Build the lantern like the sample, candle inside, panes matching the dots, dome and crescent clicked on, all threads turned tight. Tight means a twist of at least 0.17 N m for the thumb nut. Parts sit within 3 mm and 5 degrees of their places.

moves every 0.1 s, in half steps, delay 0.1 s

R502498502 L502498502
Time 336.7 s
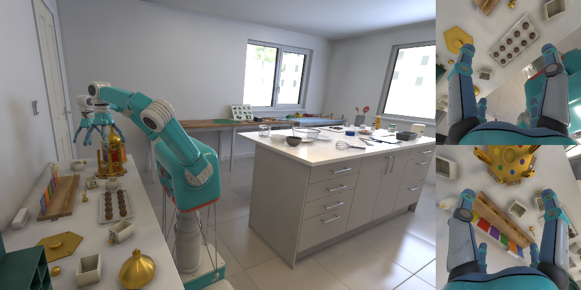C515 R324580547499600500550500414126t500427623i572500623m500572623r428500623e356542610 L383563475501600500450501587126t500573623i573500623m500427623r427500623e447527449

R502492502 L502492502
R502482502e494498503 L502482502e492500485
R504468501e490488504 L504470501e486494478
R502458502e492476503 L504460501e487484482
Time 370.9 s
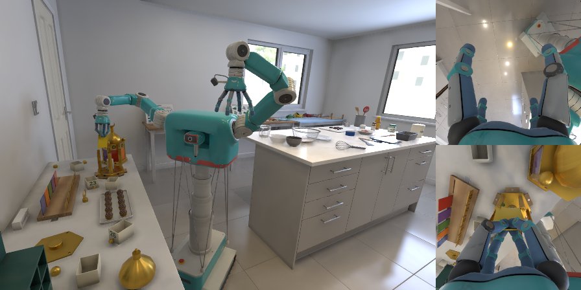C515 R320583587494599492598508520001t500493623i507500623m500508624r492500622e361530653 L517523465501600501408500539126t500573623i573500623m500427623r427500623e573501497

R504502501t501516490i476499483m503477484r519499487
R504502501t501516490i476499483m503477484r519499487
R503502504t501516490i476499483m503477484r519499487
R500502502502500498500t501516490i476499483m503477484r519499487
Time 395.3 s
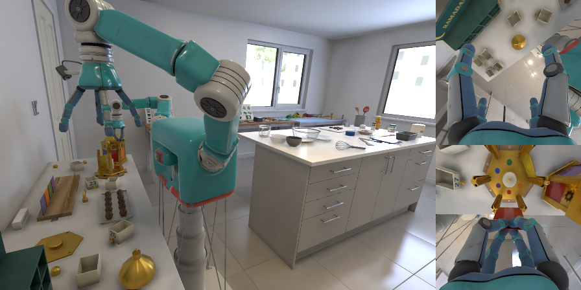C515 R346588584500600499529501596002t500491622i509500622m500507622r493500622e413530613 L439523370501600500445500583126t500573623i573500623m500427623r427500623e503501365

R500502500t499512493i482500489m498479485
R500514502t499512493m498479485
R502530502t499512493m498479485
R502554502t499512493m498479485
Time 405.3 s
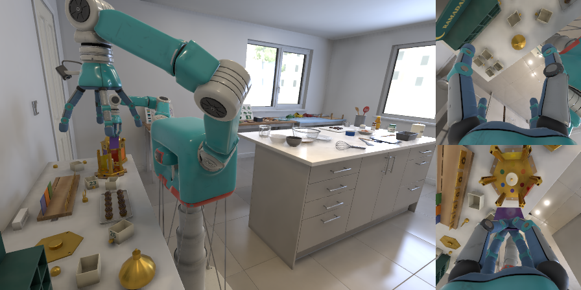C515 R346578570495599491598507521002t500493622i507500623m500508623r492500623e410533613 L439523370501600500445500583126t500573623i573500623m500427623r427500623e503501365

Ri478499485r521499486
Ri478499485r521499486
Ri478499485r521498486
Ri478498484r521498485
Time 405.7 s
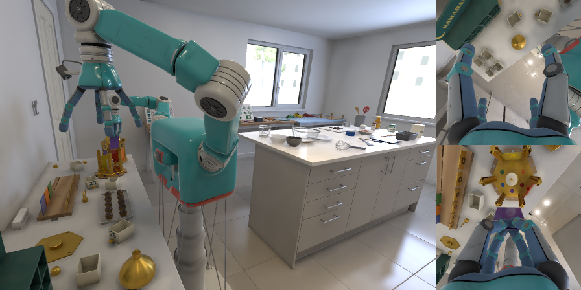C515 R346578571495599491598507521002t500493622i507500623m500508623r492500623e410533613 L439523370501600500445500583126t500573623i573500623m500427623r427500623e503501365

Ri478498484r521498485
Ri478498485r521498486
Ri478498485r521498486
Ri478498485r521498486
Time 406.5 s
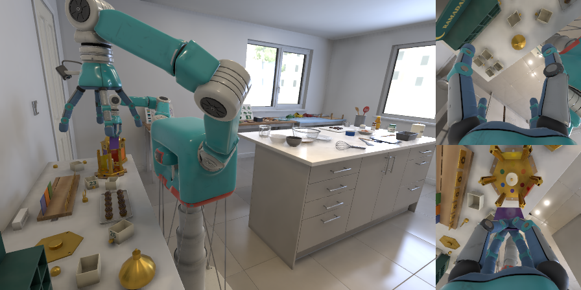C515 R346580570495599490597507522002t500493622i507500623m500508623r492500623e410533613 L439523370501600500445500583126t500573623i573500623m500427623r427500623e503501365

R500508500498498502500i478498485r521498486
R502508498i478498485r521498486e502508502
R504508499i478498484r521498485
R502506500i478498484r521498485
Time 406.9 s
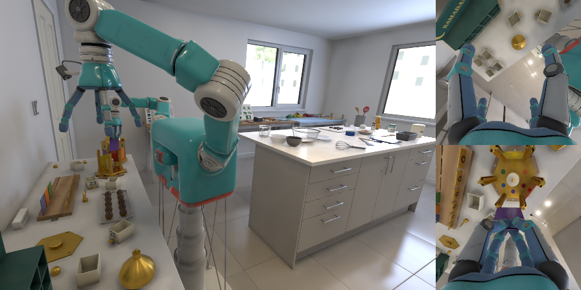C515 R346582570494599489597508522002t500493622i507500623m500508623r492500623e411534613 L439523370501600500445500583126t500573623i573500623m500427623r427500623e503502365

R502504500i478498484m501480487r521498486
R504504499i478498484m501480487r521498486
R504502499i478498484m501480487r521498486
R504502501i478498484m501480487r521498486
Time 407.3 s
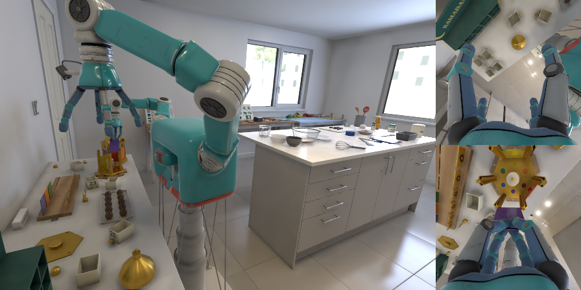C515 R346584570494599489597508522002t500493622i507500623m500508623r492500623e411534613 L439523370501600500445500583126t500573623i573500623m500427623r427500623e503501365

R503502504500500498500i478498484m501480487r521498486
R500502502504500497500i478498484m501480487r521498486
R498502498506500497500i478498484m501480487r521498486
R497502496505500495500i478498484m501480487r521498486
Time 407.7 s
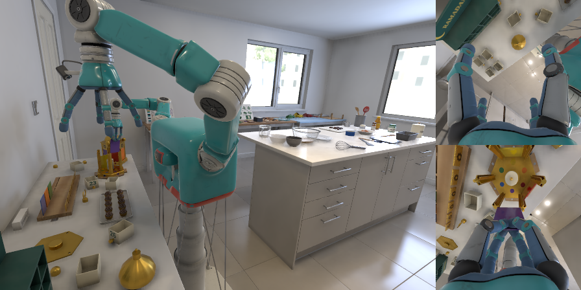C515 R346585570496600491597506523002t500493622i507500623m500508623r492500623e410534613 L439523370501600500445500583126t500573623i573500623m500427623r427500623e503501365

R495502497507500495500i478498484m501480487r521497486
R495504495508500497500i478497484m501480487r521497486
R497506492508500497500i478497484m501480487r521497486
R499506494505500495500i478497484m501480487r521497486
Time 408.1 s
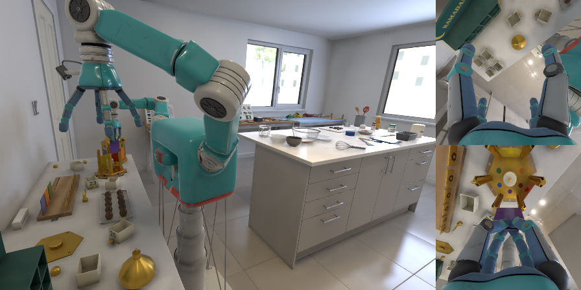C515 R346586569499600496597502523002t500493622i507500623m500508623r492500623e406533612 L439523370501600500445500583126t500573623i573500623m500427623r427500623e503502365

R499506496504500497500i478497484m501480487r521497486
R500506500i478497484m501480487r521497486
R500502500i478497484m501480487r521497486
R500498500500500500500i478497484m501480487r521497486
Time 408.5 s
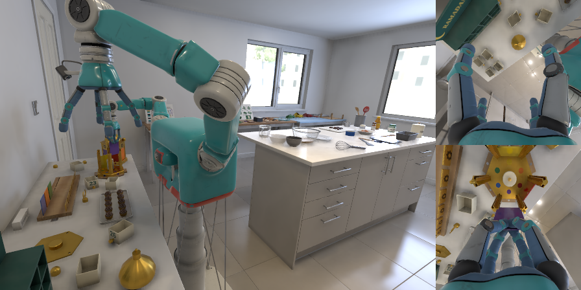C515 R345588569501600499597500523002t500493622i507500623m500508623r492500623e404532611 L439523370501600500445500583126t500573623i573500623m500427623r427500623e503502365

Ri478497484m501480487r521497486
Ri478497484m501480487r521497486
R502504500i478497484m501480487r521497486
R502516502i478497484m501480487r521497486
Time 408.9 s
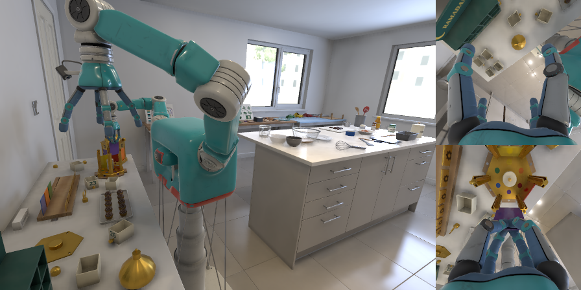C515 R345588569501600499597500523002t500493622i507500623m500508623r492500623e404532611 L439523370501600500445500583126t500573623i573500623m500427623r427500623e503502365

R500536502i478497484m501480487r521497486
R500560502i478497484m501480487r521497486
R502576500i478497484m501480487r521497486
R502580500i478497484m501480487r521497486e481502495
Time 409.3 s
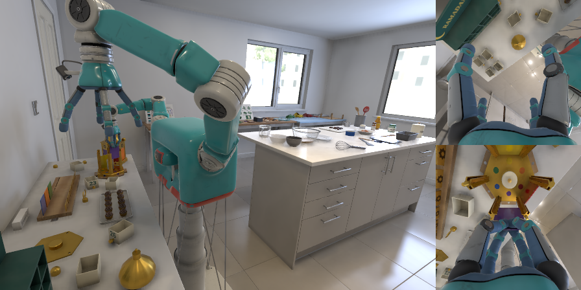C515 R345599569501600499597500523002t500493622i507500623m500508623r492500623e403532610 L439523370501600500445500583126t500573623i573500623m500427623r427500623e503502365

R502568502i478497484m501480487r521497486e483504497
R500546502i478497484m501480487r521497486e485504496
R500526502i478497484m501480487r521497486
R500514500i478497484m501480487r521497486
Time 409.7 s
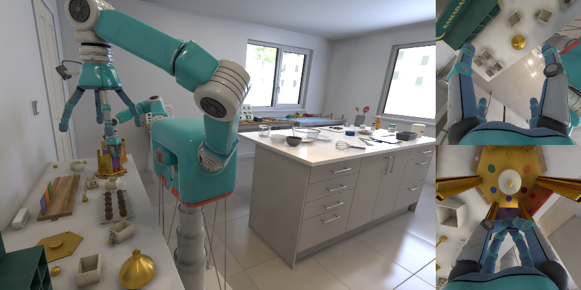C515 R345612569501600499597499523002t500493622i507500623m500508623r492500623e399532610 L439523370501600500445500583126t500573623i573500623m500427623r427500623e503501365

R502512500i478497484m501480487r521497486
R502510500i478497484m501480487r521497486
R500510502i478497484m501480487r521497486
R500510502i478497484m501480487r521497486
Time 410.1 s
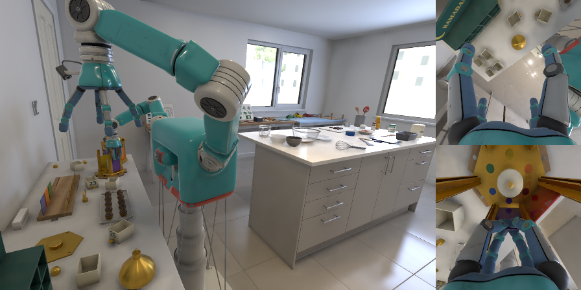C515 R345615569501600499597500523002t500493622i507500623m500508623r492500623e398532609 L439523370501600500445500583126t500573623i573500623m500427623r427500623e503501365

R500508500i478497484m501480487r521497486
Ri478497484m501480487r521497486
Ri478497484m501480487r521497486
Ri478497484m501480487r521497486
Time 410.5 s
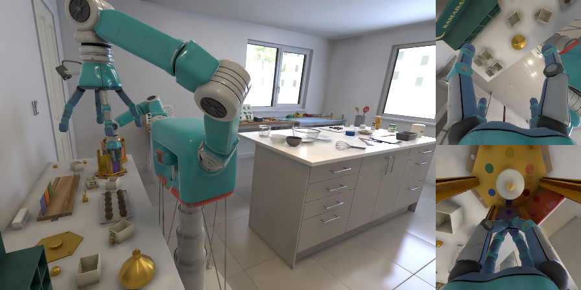C515 R345617569501600499597500523002t500493622i507500623m500508623r492500623e397532609 L439523370501600500445500583126t500573623i573500623m500427623r427500623e503501365

Ri478497484m501480487r521497486
Rt500508495i487498492m501489493r512498493
R502496500t500501500i499500500m500499500r501500500
Rt500499500i501500500m500501500r499500500
R500496502t500498500i502500500m500502500r498500500
R500490502t500497499i503500499m500503499r497500499
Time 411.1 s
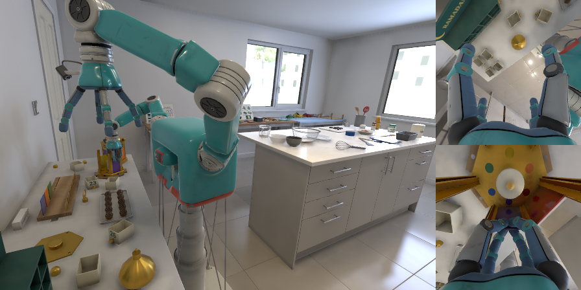C515 R345616569501600499597500523006t500491623i509500624m500510623r490500624e398532609 L439523370501600500445500583126t500573623i573500623m500427623r427500623e503501365

R500480500t500493499i508500499m500507499r493500499
R500462500t500483500i517500499m500516500r484500499
R502440500500498500500t500486500i515500500m500513500r486500500
R500420498500494500500t500492501i510500501m500509501r491500501
